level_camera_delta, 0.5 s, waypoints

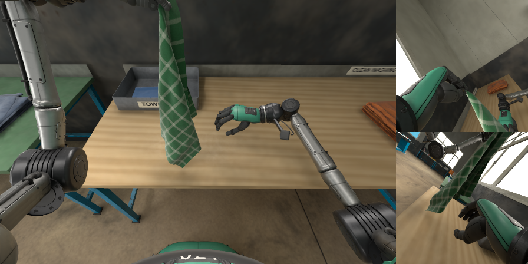R 97 424 391, -54 84 8, -83 -55 11, 32, tips 15 23 125, 21 70 125, 4 71 125, -12 71 122, -28 73 109. L -66 55 365, 77 61 15, -60 79 -14, 0, tips 14 -47 124, 22 -52 126, 6 -49 125, -13 -47 122, -27 -49 109. Base. Head 0 45. Camera 570, 0 74 67, 100 0 0

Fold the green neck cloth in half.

R504488495500505505499t500500500i500500500m500499501r500500500l500500500 L499494489499529497500t506465479i496523489m499509495r500500500l499499501 B500500500
